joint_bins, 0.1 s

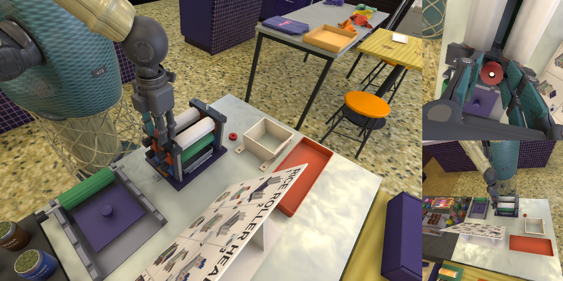R joints 156 16 22 120 -32 -47 138, 611 -134 1036, 0 0 -100, 99 -17 0, 37. Torso joints 582. Base. Camera 914 -418 1432, -32 60 -73, 86 51 5

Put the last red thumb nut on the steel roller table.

128 128 128 128 128 128 128 85 128 128 128 128
